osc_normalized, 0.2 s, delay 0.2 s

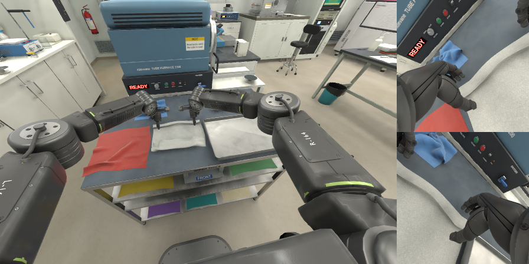R 681 -93 34, -9 0 -100, 100 0 -9, 59, tips 12 4 104, 18 75 105, 3 76 105, -11 75 102, -23 76 91. L 689 91 34, -10 0 -100, -100 1 10, 60, tips 12 -3 105, 18 -75 105, 3 -75 105, -11 -75 103, -22 -75 92. Base. Camera 134 -15 512, 68 -13 -72, -19 -98 0

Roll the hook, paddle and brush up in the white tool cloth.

[0.008, 0.002, -0.037, 0.001, -0.034, 0.002, -0.11, 0.004, 0.052, 0.000, -0.003, -0.016, 0.000, 0.000, -0.006, 0.000, 0.000, 0.000, 0.000, 0.000, 0.000, 0.000, 0.008, -0.003, -0.033, -0.004, -0.035, -0.001, -0.20, 0.003, -0.027, 0.000, -0.003, 0.013, 0.000, 0.000, 0.000, 0.000, 0.000, 0.007, 0.000, 0.000, 0.000, 0.000, 0.000, 0.000, 0.000]
